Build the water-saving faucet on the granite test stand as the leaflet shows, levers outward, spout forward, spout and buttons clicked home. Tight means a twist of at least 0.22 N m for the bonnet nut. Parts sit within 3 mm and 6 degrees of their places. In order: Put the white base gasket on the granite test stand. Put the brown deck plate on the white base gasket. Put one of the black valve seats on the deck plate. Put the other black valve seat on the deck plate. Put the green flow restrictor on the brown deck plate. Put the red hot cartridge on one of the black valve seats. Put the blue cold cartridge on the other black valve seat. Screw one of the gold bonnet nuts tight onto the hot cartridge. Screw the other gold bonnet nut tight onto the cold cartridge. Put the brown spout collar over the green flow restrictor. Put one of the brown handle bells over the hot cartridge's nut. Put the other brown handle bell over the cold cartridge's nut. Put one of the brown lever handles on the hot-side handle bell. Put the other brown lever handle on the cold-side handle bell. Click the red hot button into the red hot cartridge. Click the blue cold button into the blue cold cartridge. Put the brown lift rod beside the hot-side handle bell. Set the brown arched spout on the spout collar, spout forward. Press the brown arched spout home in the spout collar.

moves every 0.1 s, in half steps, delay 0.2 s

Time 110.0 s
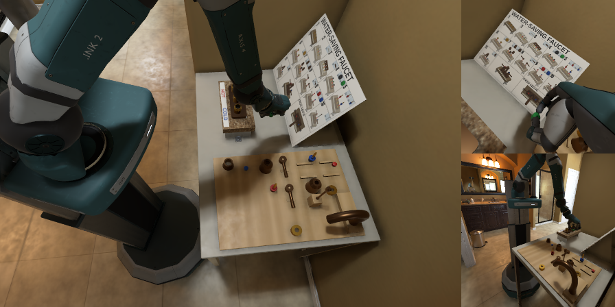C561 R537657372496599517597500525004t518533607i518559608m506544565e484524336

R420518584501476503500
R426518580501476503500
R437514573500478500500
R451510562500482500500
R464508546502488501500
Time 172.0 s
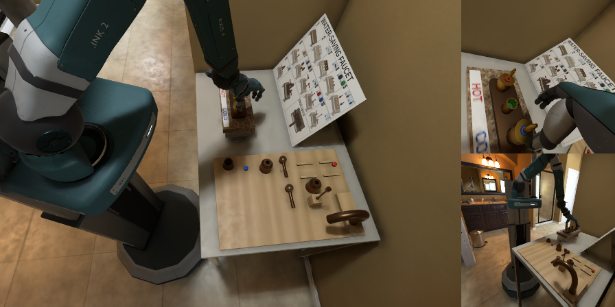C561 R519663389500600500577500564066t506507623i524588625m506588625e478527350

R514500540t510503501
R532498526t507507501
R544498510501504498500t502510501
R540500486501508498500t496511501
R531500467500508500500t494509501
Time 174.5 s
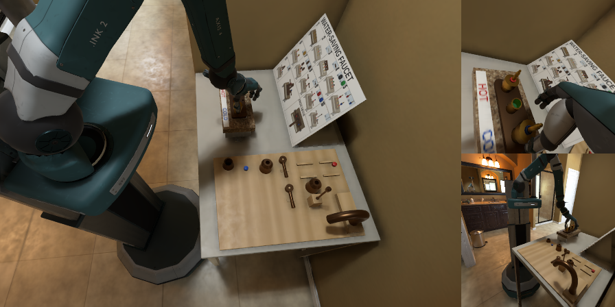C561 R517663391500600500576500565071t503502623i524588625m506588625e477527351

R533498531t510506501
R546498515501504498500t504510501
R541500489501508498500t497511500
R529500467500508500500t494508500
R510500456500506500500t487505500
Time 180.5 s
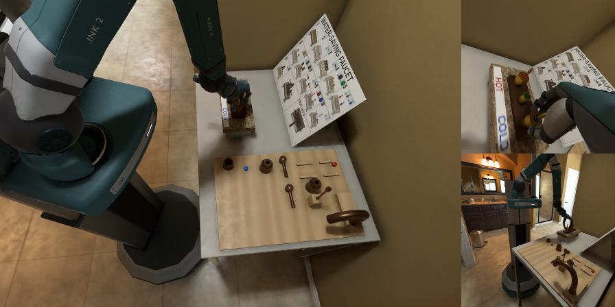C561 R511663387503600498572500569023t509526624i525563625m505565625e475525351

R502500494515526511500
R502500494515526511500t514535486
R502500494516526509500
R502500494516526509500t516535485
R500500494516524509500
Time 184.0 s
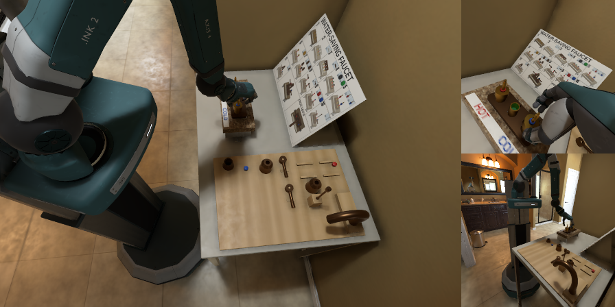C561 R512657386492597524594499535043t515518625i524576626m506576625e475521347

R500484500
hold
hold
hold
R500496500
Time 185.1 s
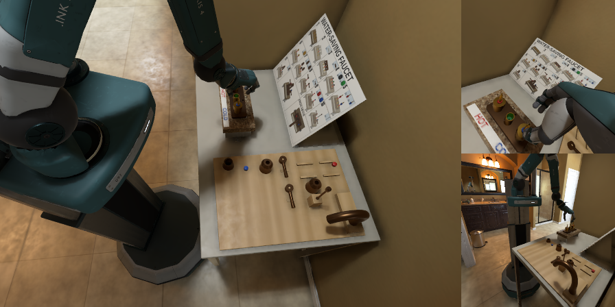C561 R512644386492597524594500535043t515518625i524576626m506576625e470510344

R500462500e503460503
R500468500e508464506
R498482499e508478506
hold
hold
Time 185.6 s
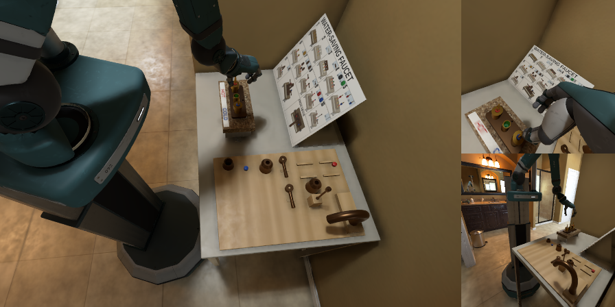C561 R512633386491597524594500535043t515518625i524576626m506576625e470499344

hold
hold
R497514481498500499500
R494534463494500498500
R490554442493498497500
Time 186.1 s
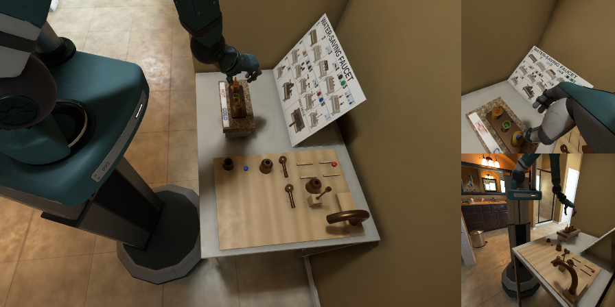C561 R512632386491597524594500535043t515518625i524576626m506576625e471498344

R487566427489498495500
R485572420489498495500
R486572418489500495500
R486572418487500495500
R484574418487500495500
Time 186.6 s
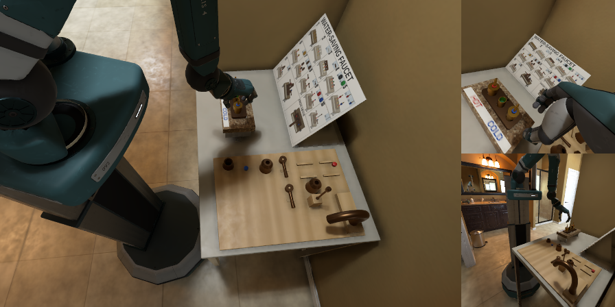C561 R509646371494598517593499536043t515518625i524576626m506576625e481507345

R484574418487502495500
R485572420489502495500
R489564428488502497500
R489556437490504498500
R494542452492504499500
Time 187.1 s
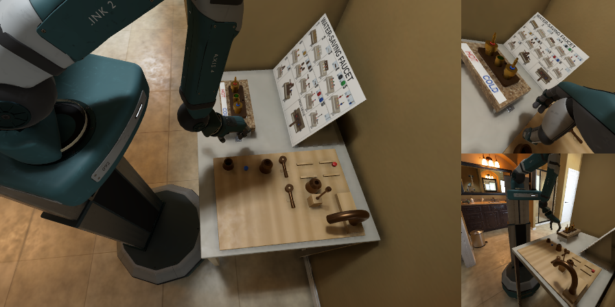C561 R505667349499600505594499535043t515518625i524576626m506576625e498530340

R496528468
R499512482
R499504491498500499500
hold
hold
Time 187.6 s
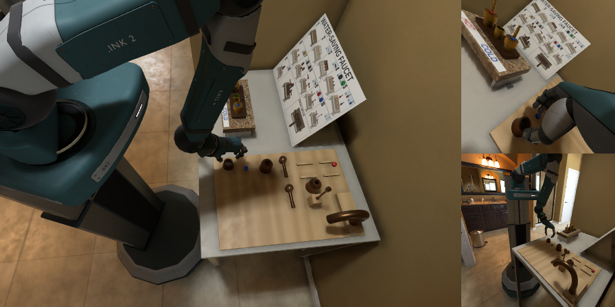C561 R503675340500600501594500533043t515518625i524576626m506576625e503538335

hold
hold
R498514499
R497528501
R497538501
R498538499
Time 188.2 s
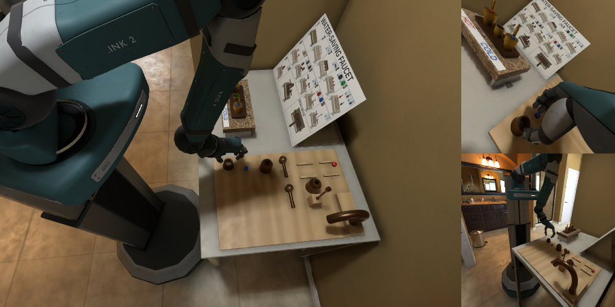C561 R503675339500600500594500533043t515518625i524576626m506576625e503539335

R498534499
R500524500
R500512500
hold
hold
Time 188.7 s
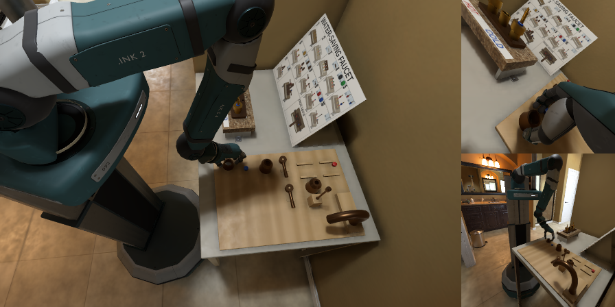C561 R503684339500600500594500533043t515518625i524576626m506576625e505548336

Rt500506500i500494500m500495500
hold
Rt500506500i500494500m500495500
Rt500506500i500494500m500495500
Rt500506500i500494500m500495500
Rt500501500i500499500m500495500
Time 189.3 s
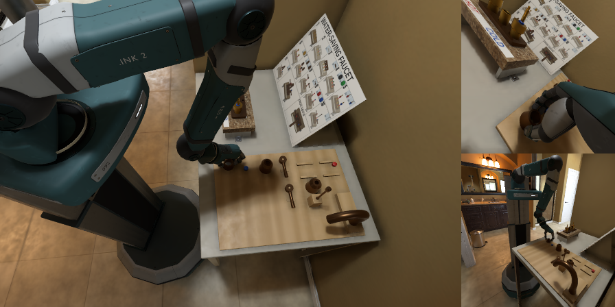C561 R503685339500600500594500533032t515523625i524570626m506571625e505549336

Rt500505498i499497499m500499499
Rt501511497i499495498m500497498
Rt502516496i499492498m500495498
Rt502516496
R500496500
R500476500m499494498
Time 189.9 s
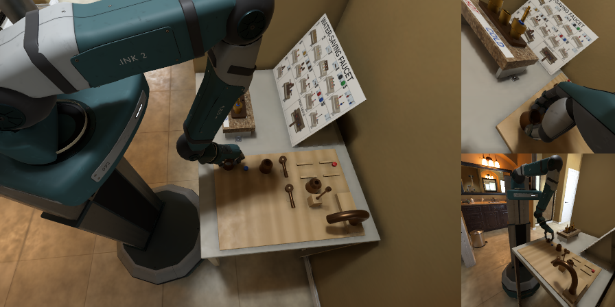C561 R503685339500600500594500533028t515525624i524568626m507568625e505549336

R501454503t501514497
R500432511500498500500
R500422520500494500500
R503418534500490500500
R505420545500486500500
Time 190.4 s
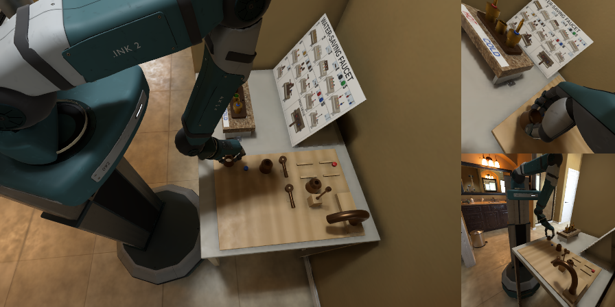C561 R503676340500600501594500534027t515526624i524568626m506568625e503540336

R508424560500484500500
R509430571499482502500
R509436584499480502500
R509442593500478500500
R511448598500478500500
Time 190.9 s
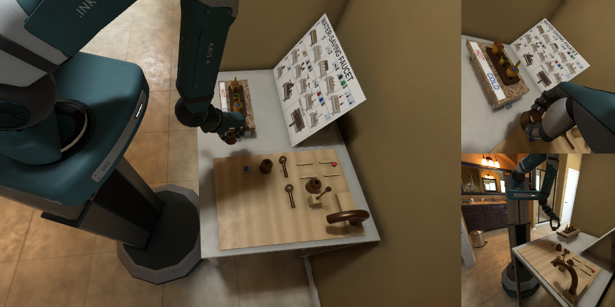C561 R505656353500600500589500545027t515526625i524568626m506568625e490516341

R512454602500478500500
R510460606502480501500
R509470608502480501500
R510494606500482500500
R511520600500484500500
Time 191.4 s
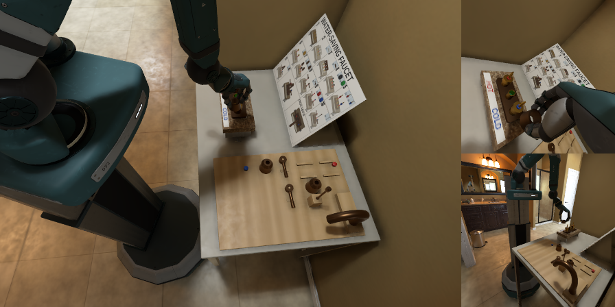C561 R508643377500600500579500562027t515526625i524568626m506568625e476504347

R507548572502490501500
R501564544503494499500
R499558519
R498542506
R498522499
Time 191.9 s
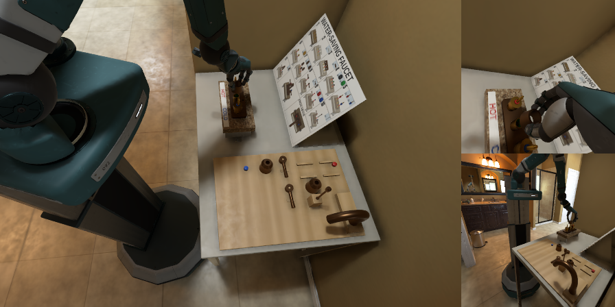C561 R511650398499600500571501570027t515526625i524568626m506568625e476513358

hold
hold
hold
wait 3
R501506498
R502514496
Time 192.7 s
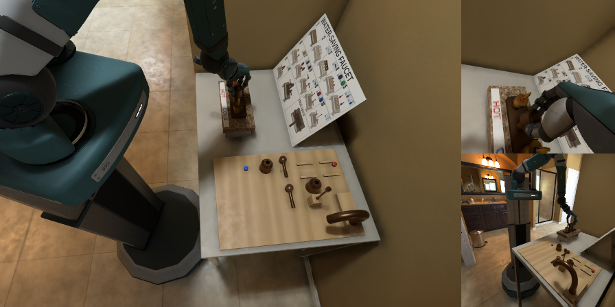C561 R510656399500600501571500571027t515526625i524568626m506568625e478518360

R501524498
R501530498
R500532500
R500530500i498491498
R500518500
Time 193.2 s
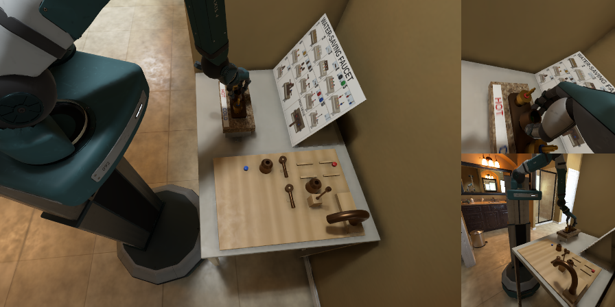C561 R511661399500600500571500571027t515526625i524568626m506568625e479522362

hold
R500500500
hold
Rt501511497i499493498m500496498
Rt500504499i500498499m500499499
Rt500499500i500501500m500501500
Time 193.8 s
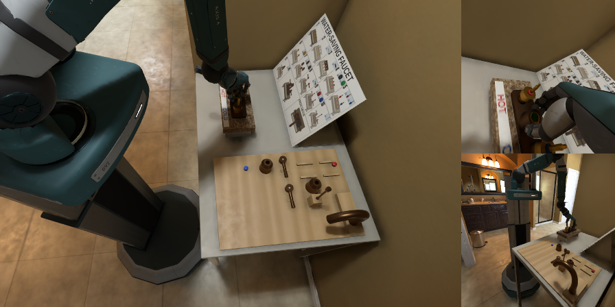C561 R511665399500600500571500571027t515526625i524568626m506568625e480526363

Rt500497500i500503500m500503500
Rt500495500i500505500m500505500
Rt500488499i500512499m500512500
Rt501491500i500509500m500509501
Rt501495500m500505500
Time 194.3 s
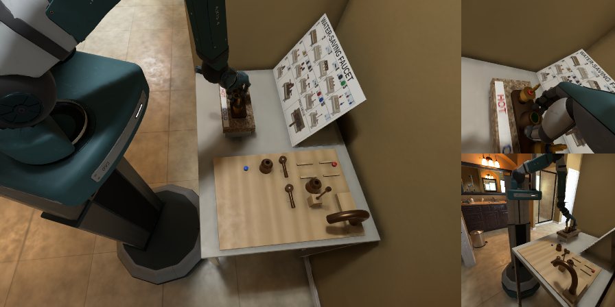C561 R511664399500600500571500571036t514521625i524572626m506572625e480526363

Ri500501500
hold
R501496498
R501476498m501500500
R502452496
R504432484500504500500
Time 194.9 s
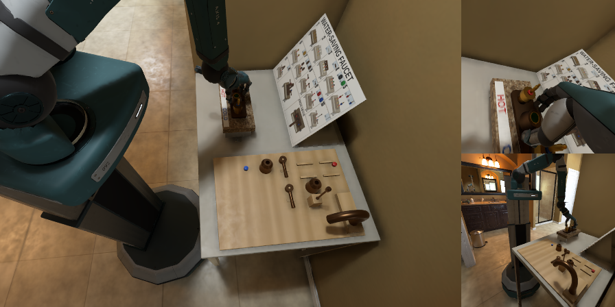C561 R511664399500600500571500571050t515514624i524580625m506579625e480525363

R510428470499508502500
R523446445499514502500
R534472423500518500500
R540502408500522500500
R544524406500524500500
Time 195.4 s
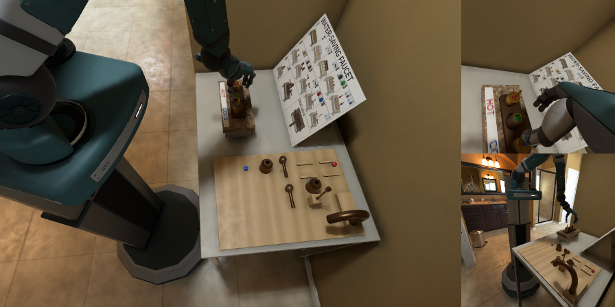C561 R513650393500600501574500567050t515514624i524580625m507579625e477512355

R543542401500524500500
R543550401498524499500
R543552401498524499500
R543550403500526500500
R543550403500526500500
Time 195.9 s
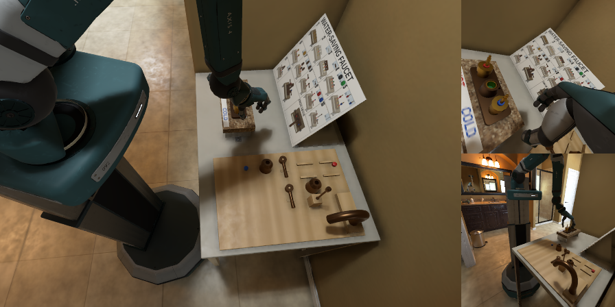C561 R523656369500600501587500550050t515514624i524580625m507579625e489516344

R543550403500526500500
R539546410498522499500
R534538423498518499500
R525528441498514499500
R515520459500510500500
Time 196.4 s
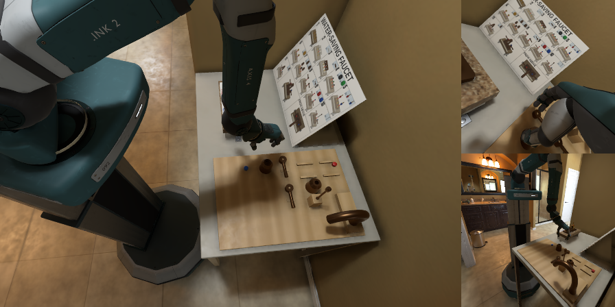C561 R534669346499600501596500529050t515514624i524580625m507579625e501528332

R507510477
R504504491501502498500
hold
R501498498500500500500
hold
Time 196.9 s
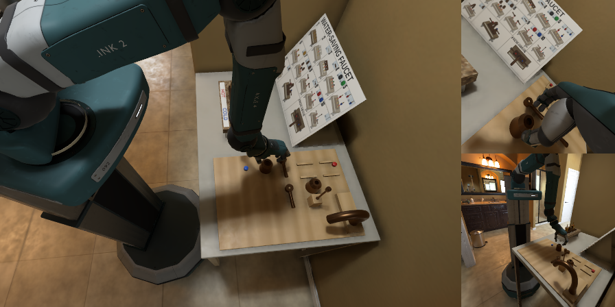C561 R537673337500600500598500522050t515514624i524580625m507579625e504533326

hold
hold
R498522499
R499542497
R499546497
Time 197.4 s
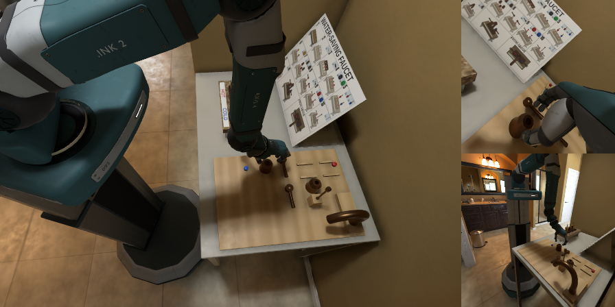C561 R538673337500600500598500522050t515514624i524580625m507579625e504533325

R498534499
R498520499
hold
hold
hold
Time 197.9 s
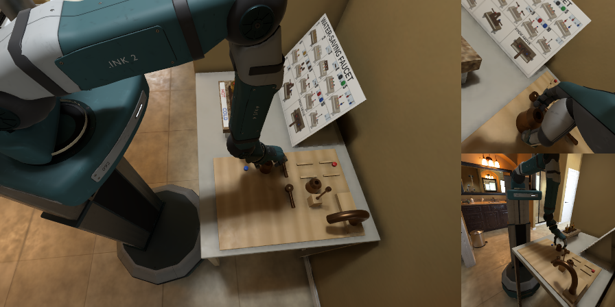C561 R537682337500600500598500522050t515514624i524580625m507579625e507541326

Rt500505500i500495500m500495500
hold
Rt500505500i500495500m500495500
Rt500504500i500495500m500495500
Rt500504500i500495500m500495500
Rt499504500i500495500m500495500
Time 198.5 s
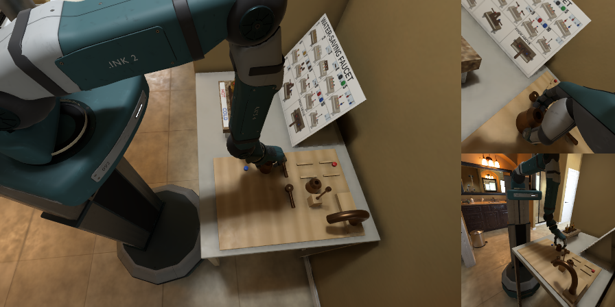C561 R537682337500600500598500522041t516518625i524575625m507574625e507542326

Rt500501500i500499500m499500500
Rt500507498i500498499m500498499
Rt501514497i499495499m500496498
Rt501516497i499493499m500493498
R499488502
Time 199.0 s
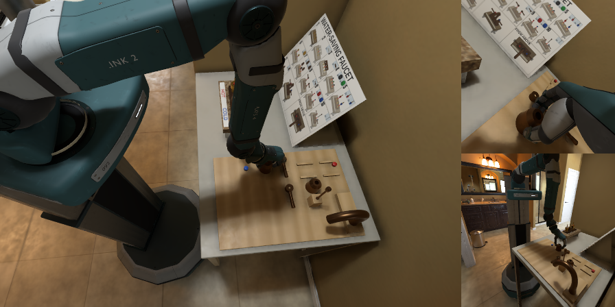C561 R537682337500600500598500522036t515520625i524572625m506571625e507541326

R499464502t501515497i499491498m500492498
R495442511500498500500
R490430524500494500500
R485426541500488500500
R481428557500484500500
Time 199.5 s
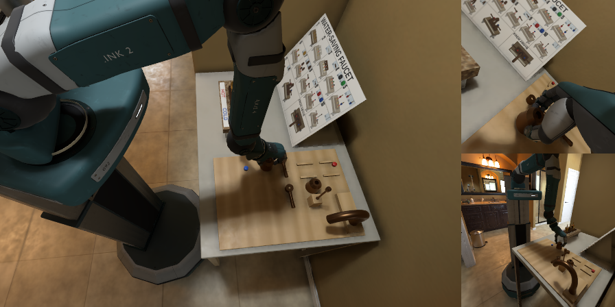C561 R537674338500600500597500523033t515522624i524571625m507570625e503532327

R473436569500482500500
R470440578500480500500
R467446586499478502500
R466450592499476502500
R465454596500476500500
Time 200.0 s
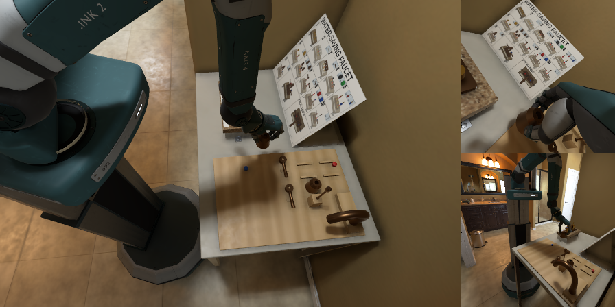C561 R532658352500600500593499536033t515522624i524571625m507570625e495518334

R464454598502476501500
R464454598502478501500
R464454598502478501500
R463454599500476500500
R461456599500476500500
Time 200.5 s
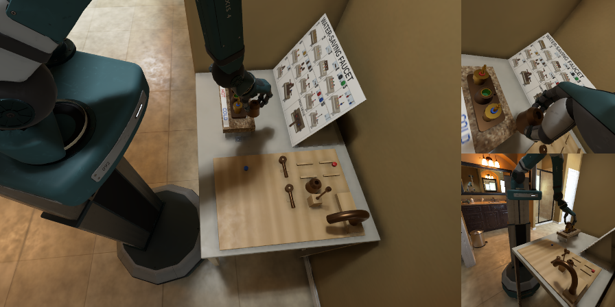C561 R523646375500600500584500554033t515522624i524571625m507570625e482508344

R460462600500478500500
R460472602502478501500
R463494593502482501500
R469522574502486501500
R479538550500490500500
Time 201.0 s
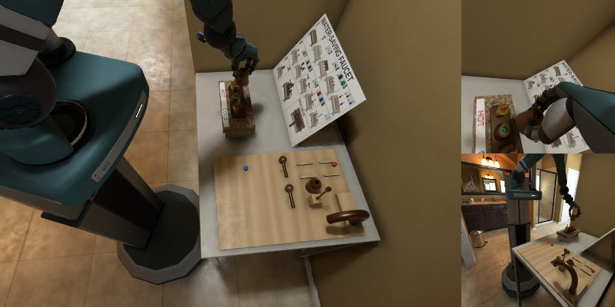C561 R514636400500600500571500570033t515522624i524571625m507570625e470503352

R489538526
R494526508
hold
R497502501
hold
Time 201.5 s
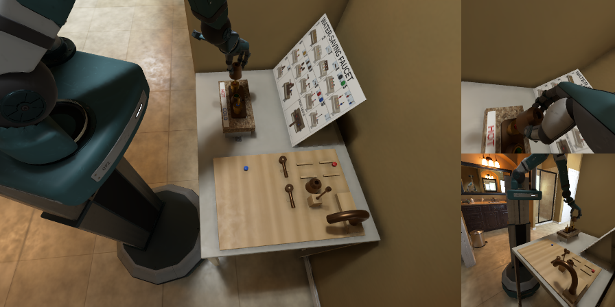C561 R510643411500600500565500576033t515522624i524571625m507570625e470510360

R500500500500500500500
hold
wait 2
R501516498t502515497
R503534497
R503548499
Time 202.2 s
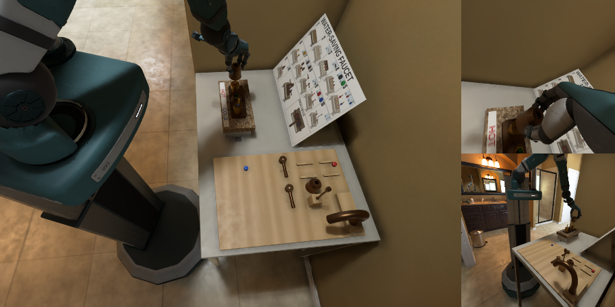C561 R509644412500600500565500576033t515522624i524571625m507570625e470510360

R501550498
R500550500
R501550498
R500544500
R500534500
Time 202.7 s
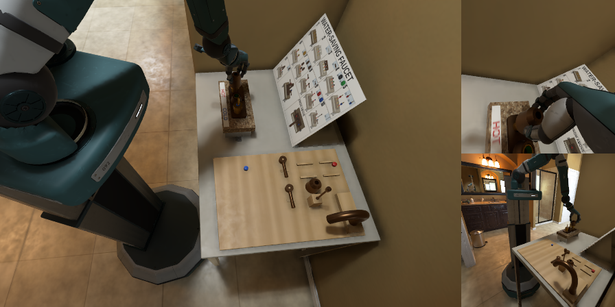C561 R510656411500600500565500576034t516522624i524571625m507570625e475522365

R500516500
hold
hold
hold
R500500500t501512498i499494499m500495499
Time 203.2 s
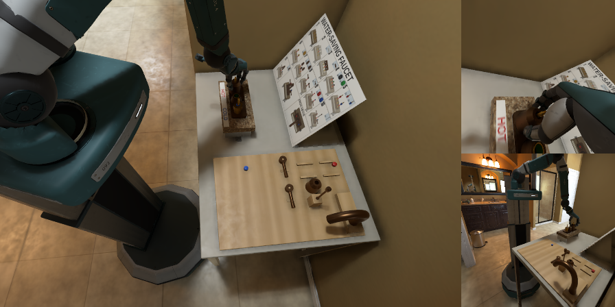C561 R510662411500600500565500576034t516522624i524571625m507570625e476525367

Rt500504500i500498500m500498500
Rt500499500i500501500m500501500
Rt500497500i500503500m500503500
Rt500495500i500505500m500505500
Rt500493500i500508500m500509500
Rt500495500i500505500m500506500
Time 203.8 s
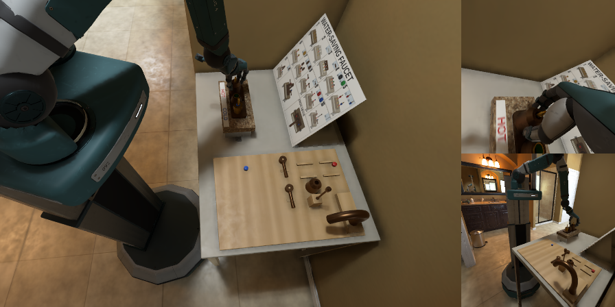C561 R510662411500600500565500576038t516520625i524573625m507572625e476526367

hold
Ri499500500
hold
R498496499t499500500
R498478499
R502456496
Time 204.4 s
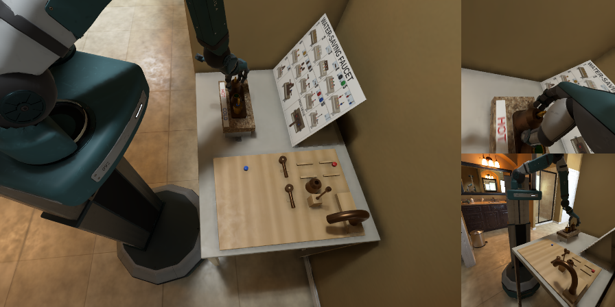C561 R510662411500600500565500576051t516514625i524579625m507579625e476525367

R510438487500504500500
R520434472500508500500
R536450450500514500500
R551472430500518500500
R560496419500522500500
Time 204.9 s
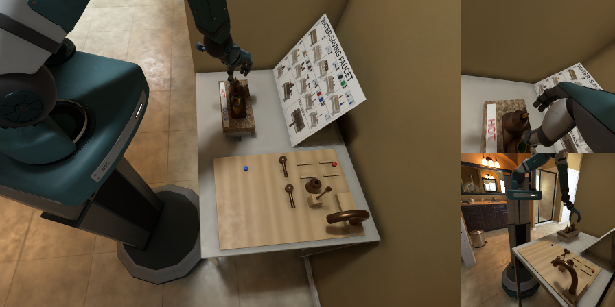C561 R512649408500600501568500573050t515514625i524579625m507579625e474516362

R564510414500522500500
R565522410500524500500
R565528410500524500500
R566530408498524499500
R567530407498524499500
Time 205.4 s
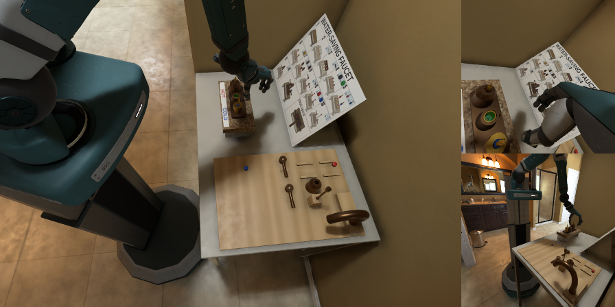C561 R528650387500600501581500558050t515514625i524579625m507579625e482514351

R564528408500524500500
R564528408500524500500
R564530408498522499500
R566530408498522499500
R564530408500522500500
